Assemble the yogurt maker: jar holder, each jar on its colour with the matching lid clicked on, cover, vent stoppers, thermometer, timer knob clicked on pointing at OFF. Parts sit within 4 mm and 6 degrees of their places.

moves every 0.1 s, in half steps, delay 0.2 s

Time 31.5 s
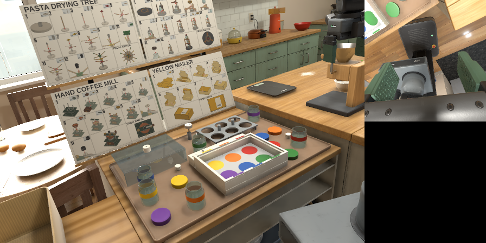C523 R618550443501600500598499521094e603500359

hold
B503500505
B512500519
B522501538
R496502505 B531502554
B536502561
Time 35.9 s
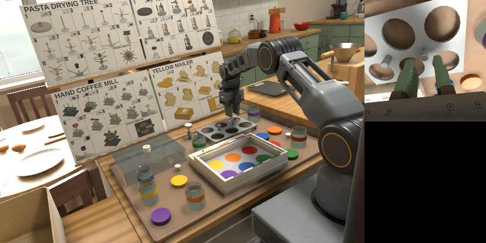C523 R544616515500600500588500548028e569540438

R498522499
R497544498501500498500
R497550498
R498542499
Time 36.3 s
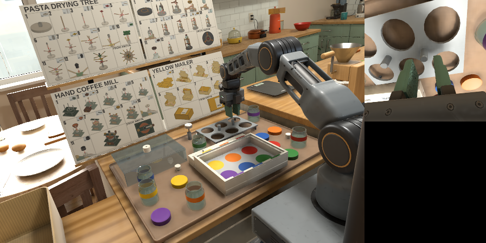C523 R544619515500600500588500548028e568542439

R500524500
R500508500
hold
R500500500500500500479
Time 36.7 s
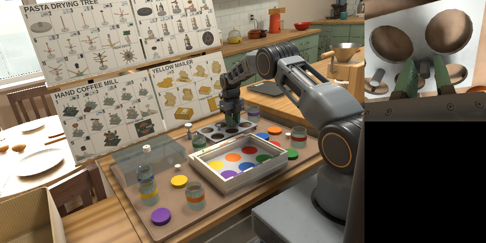C523 R544627514501600500588499548028e568544440

hold
hold
hold
hold
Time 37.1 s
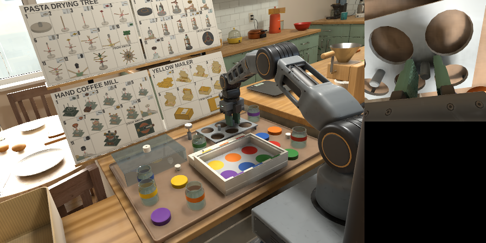C523 R544627514501600500588499548014e568544440

hold
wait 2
R500478500
R501452498
R501424496
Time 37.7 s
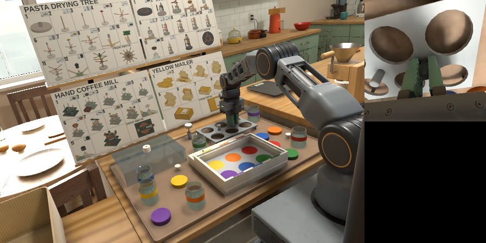C523 R544625514501600500588499548013e568543439

R500410487
R500416462
R502436433
R504464414
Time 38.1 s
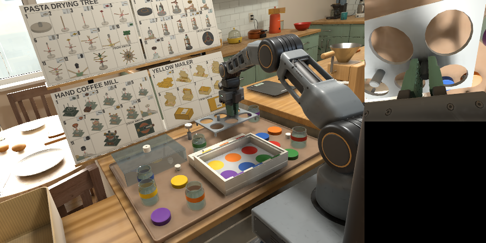C523 R544610512501600500588499548013e569532433

R504488401
R503502396500502500500
R503504396
R503506393497502500500
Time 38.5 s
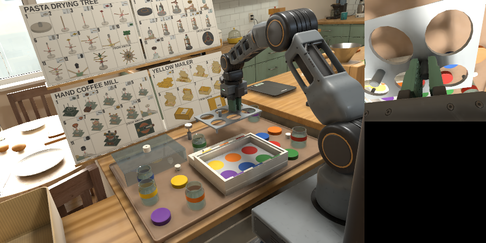C523 R544603493501600501588499548013e572516418

R505506394
R503506396
R503504396
R503508396498502499500
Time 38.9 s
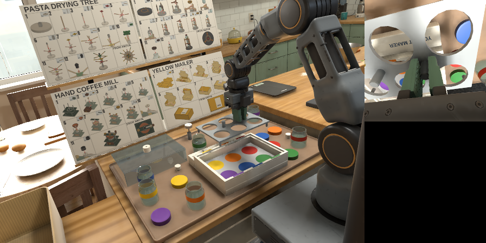C523 R545604470501600501589499546013e575507403

R503514403
R502524430
R501532460
R501524483
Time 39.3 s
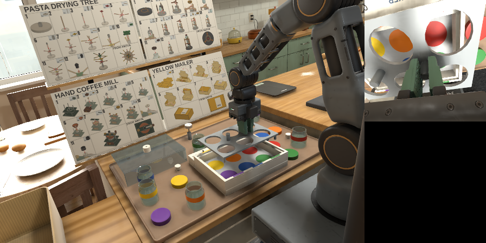C523 R546607449501600501589499546013e578502392

hold
hold
R500498500
R500500500
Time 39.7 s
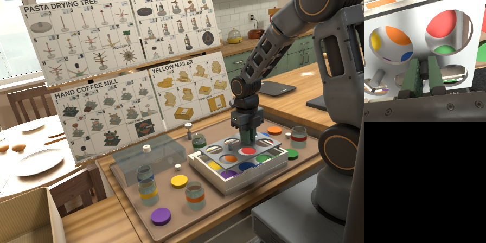C523 R546611445501600500589499546013e577503392

R498512499
R497524500500502500500
R497530500
R500528500
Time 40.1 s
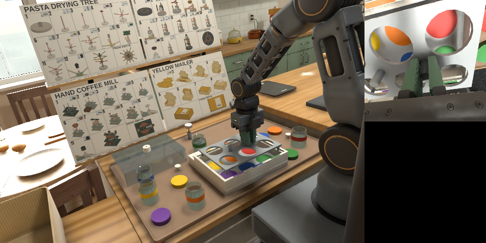C523 R546613445501600500589499545013e576503394

R500516500
hold
hold
R500506500
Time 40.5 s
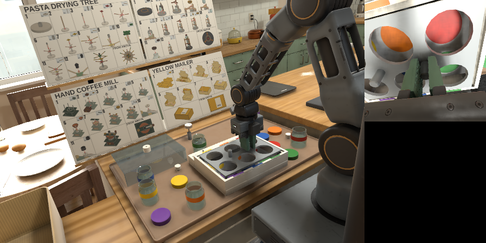C523 R546617445501600500589499545013e575504396

R500514500
R500516500
R501514498
R501508498
R500502500
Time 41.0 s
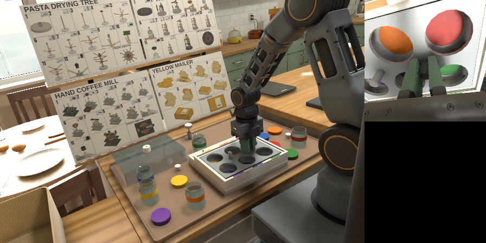C523 R546621445501600500589499545013e573505398

hold
hold
R500500500500500500510
R500500500500500500507
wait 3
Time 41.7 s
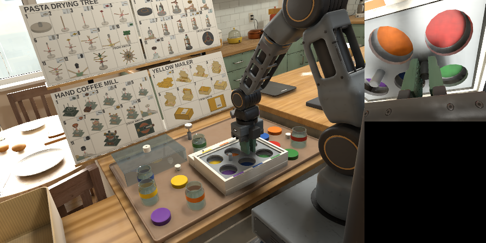C523 R546621445501600500589499545013e573505399

hold
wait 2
R499478502
R491456505500500500540
R464454523500498500540
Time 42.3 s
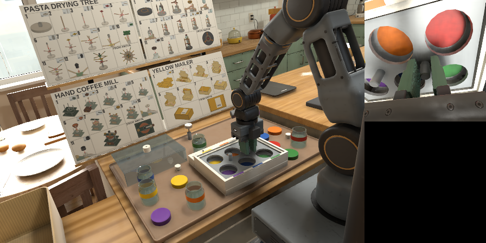C523 R546620445501600500589499545020e574505398

R437464544500498500540
R420478556500498500539
R416488558
R415492560499498502500
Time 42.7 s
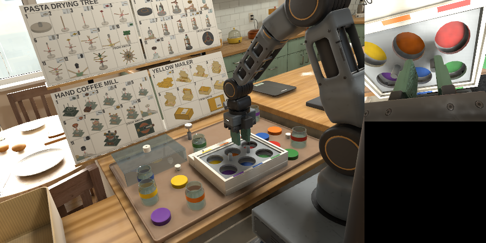C523 R536611452501600500589499546038e570507400

R415492560
R415492560502498501500
R418496555
R433506546502498501500
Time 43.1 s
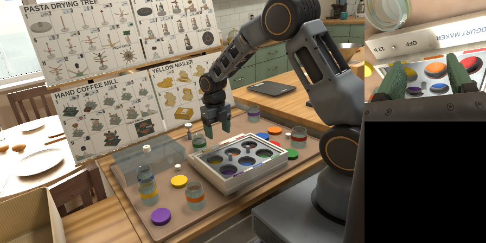C523 R515609466501600500588499547063e560515410

R453512534
R475508519
hold
hold
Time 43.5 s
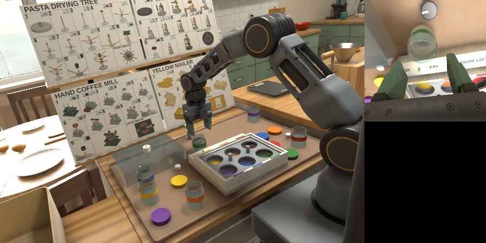C523 R504611474501600500588499548063e553523415

hold
R500518500499500502500
R500536500
R500542500
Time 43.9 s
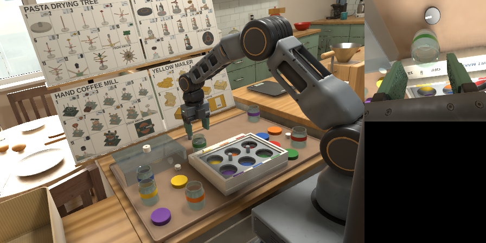C523 R504611474500600501588500548063e553524416

R500534500
R500518500
R500506500
hold
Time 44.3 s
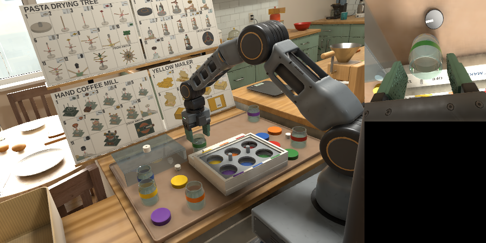C523 R504619474500600500588500548063e551526418

R501500498500500500480
hold
hold
hold
hold
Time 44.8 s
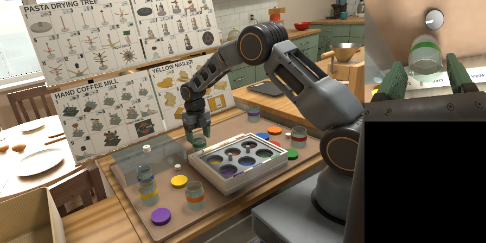C523 R504619474500600500588500548058e551526418

hold
hold
R500500500500500500493
R500500500500500500504
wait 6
R500474500
R503444500
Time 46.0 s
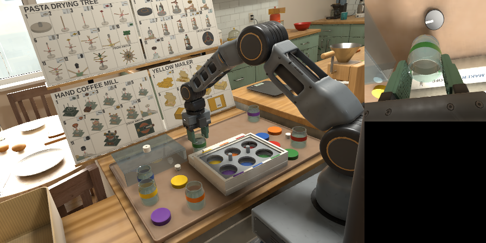C523 R504619474500600500588500548048e551526418

R517418491
R537412478
R563428463
R581456449
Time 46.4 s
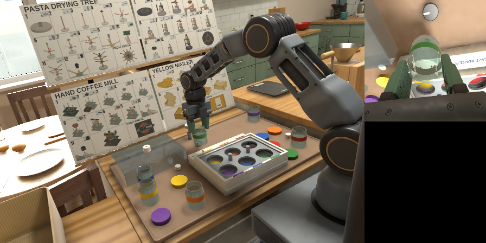C523 R508604472500600500588500548048e557518412

R593474443
R596484443
R596486443
R597486442
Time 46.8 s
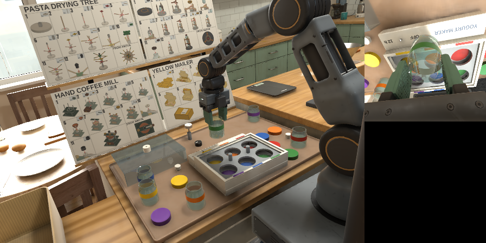C523 R527597460499600500588500548048e570506399

R597486442
R596492443
R588512447
R573536456
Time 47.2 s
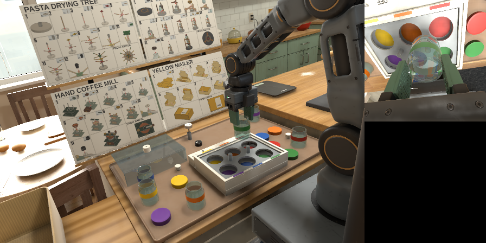C523 R548594448499600500588501548048e583500384

R547552473
R521556489
R505536497
hold
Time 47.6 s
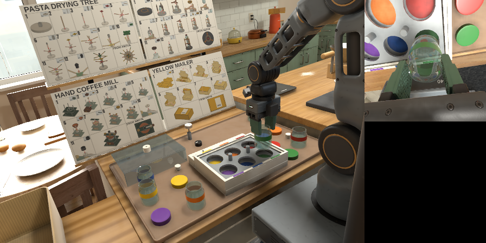C523 R558604441500600500588500548048e585500381

R501500498
hold
hold
hold
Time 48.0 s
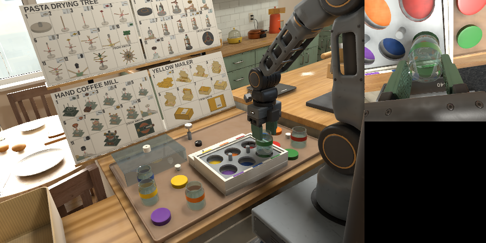C523 R559605441500600500588500548048e585500382

R500504500
R502512501
R502522501
R500530500
R500530500
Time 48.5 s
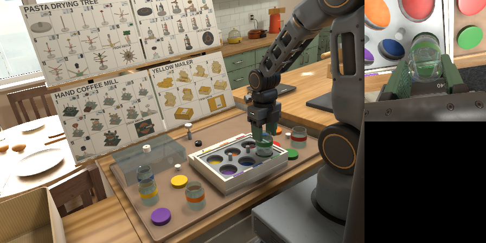C523 R559607441500600500588500548048e584500384

R500526500
R500514500
R500504500
hold
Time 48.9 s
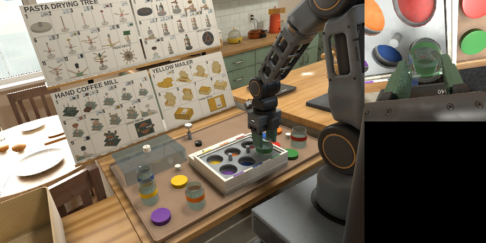C523 R559614441500600500588500548048e582501388

hold
R500500500500500500510
R500500500500500500508
hold
hold
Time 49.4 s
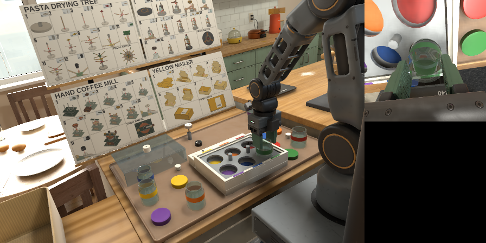C523 R559614441500600500588501548052e582501388

hold
hold
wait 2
R503480502
R511460506500502500508
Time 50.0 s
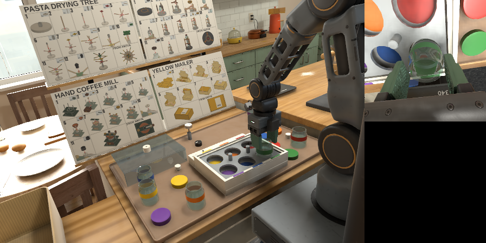C523 R559614441500600500588501548056e582501388

R534456519500510500500
R557468537500516500500
R574486548500518500500
R580502550501520498500
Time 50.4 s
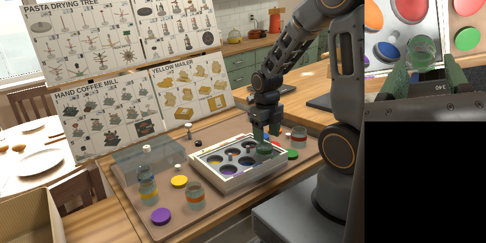C523 R564606444499600500590501544056e585500384

R582510552501522498500
R582510552501522498500
R580512550500520497500
R577514548500520497500
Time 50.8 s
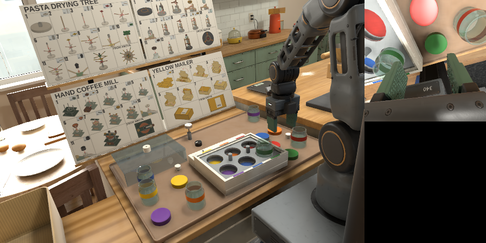C523 R583606456499600500596501527064e588502391

R561518538500516500500
R543520526500512500500
R522514515501506498500
R506506505
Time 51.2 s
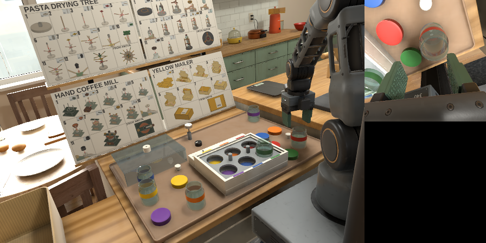C523 R596609464499600500599501517064e592504401

hold
hold
hold
hold
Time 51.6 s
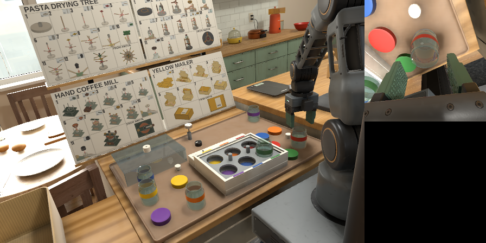C523 R597611465500600500599500515064e592505401

hold
R497500500
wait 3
R500518500
R500534500
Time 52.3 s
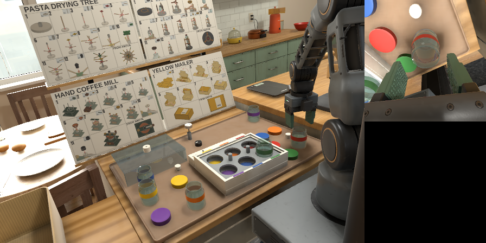C523 R597611465500600500599500515064e592505401

R499540502
R500534500
R498520499
R500506500
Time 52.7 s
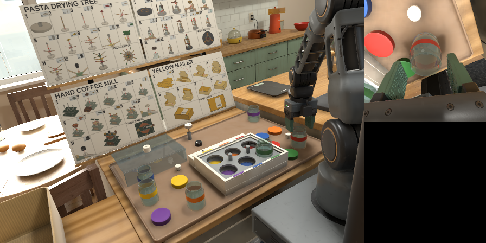C523 R597618465500600500599500515064e592507407

hold
R500498500500500500480
hold
R500500500
hold
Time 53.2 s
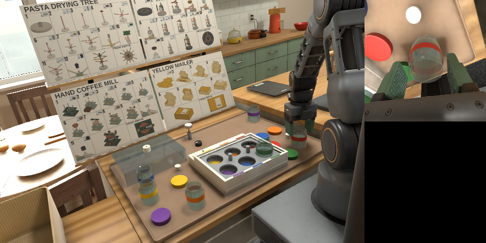C523 R597619465500600500599500515064e592507407

hold
hold
hold
R500500500500500500493
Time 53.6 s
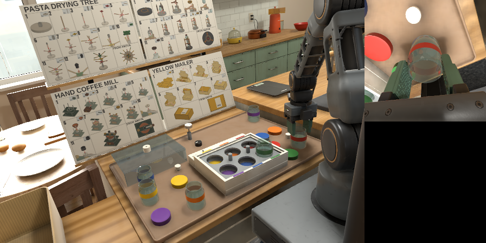C523 R597619465500600500599500515048e592507407

hold
R500500500500500500504
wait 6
R496472499
R488442499500498500500
R462426493500492500500
R432430490500486500500
R409448487500480500500
